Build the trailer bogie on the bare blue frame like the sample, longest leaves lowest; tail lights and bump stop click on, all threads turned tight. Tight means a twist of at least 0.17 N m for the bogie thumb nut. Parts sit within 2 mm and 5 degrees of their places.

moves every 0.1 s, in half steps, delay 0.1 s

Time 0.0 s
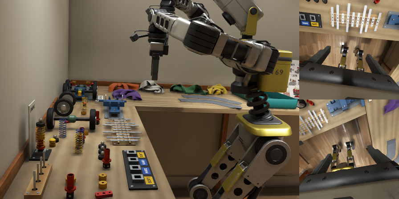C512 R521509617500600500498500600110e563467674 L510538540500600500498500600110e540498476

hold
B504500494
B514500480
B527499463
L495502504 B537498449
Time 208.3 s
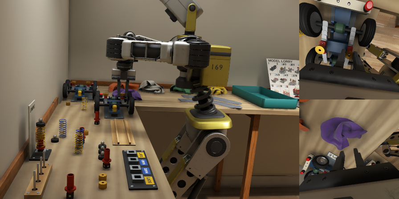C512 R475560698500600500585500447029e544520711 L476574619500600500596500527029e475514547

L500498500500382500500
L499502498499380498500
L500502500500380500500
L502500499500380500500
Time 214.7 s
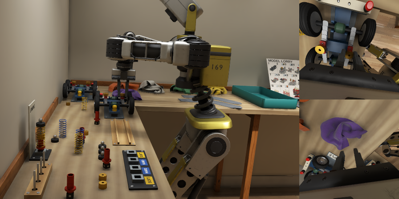C512 R475560698500600500585500447029e544520711 L476574619500600500599500513023e475514547

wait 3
L500496500
hold
hold
L500496500500450500510
L500496500500400500507e500504500
L500496500500382500500
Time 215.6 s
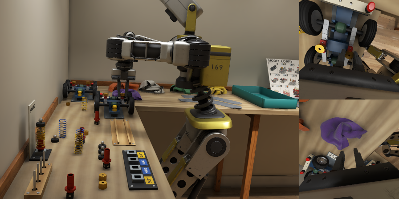C512 R475559698500600500585500447029e544520711 L476574619500600501593500537033e475514547

L499502498500380500500
L499502498500380500500
L502500499499380498500
L500500500499380498500
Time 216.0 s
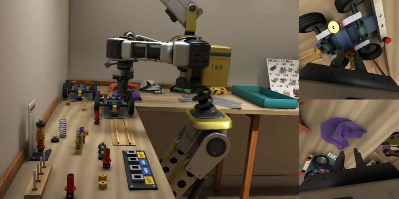C512 R475559698500600500585500447029e544520711 L475574619500600501540499592030e475514547

L500500500500380500500
L500500500500380500500
L500500500500380500500e500508497
L500500500500380500500
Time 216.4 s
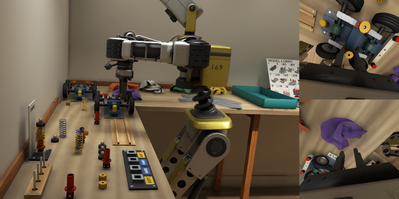C512 R475559698500600500585500447029e544520711 L475574619500600500443500582030e475515547

L500502500500380500500
L500502500500380500500
L500500500500382500500
L501498502500382500500
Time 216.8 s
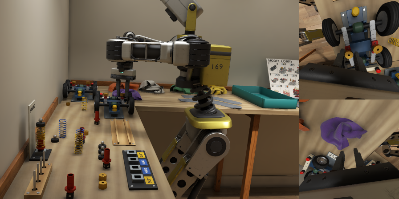C512 R475560698500600500585500447029e544520711 L475574619500600500400500506030e475515547

L500498500500380500500
L500500500500380500500
L500500500500380500500
L500500500500380500500
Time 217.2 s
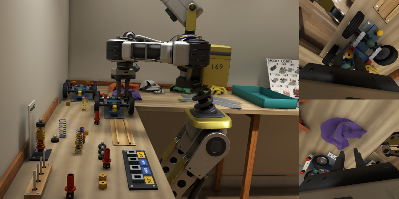C512 R475560698500600500585500447029e544520711 L475574619500600500425500434030e475515547

L500500500500380500500
L500500500500380500500
L500500500500380500500
L500500500500380500500
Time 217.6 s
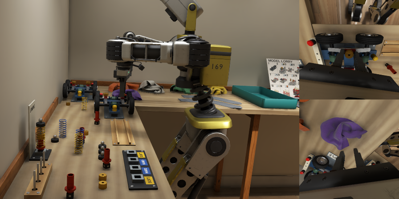C512 R475560698500600500585500447029e544520711 L475574619500600500505500400030e475516547

L500500500500380500500e500508500
L500500500500380500500
L500500500500390500500
L500500500500432500500
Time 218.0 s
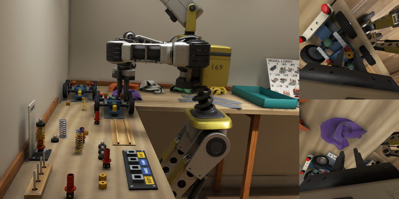C512 R475560698500600500585500447029e544520711 L475574619500600501581500442030e475517547

L500500500500474500500
hold
hold
hold
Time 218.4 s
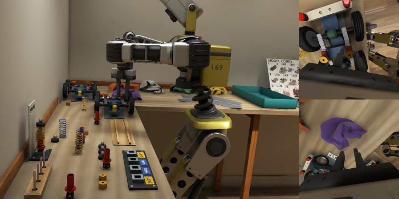C512 R475559698500600500585500447029e544520711 L475574619500600500595501470030e475517547

hold
L500502500
hold
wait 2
L500500500500550500470
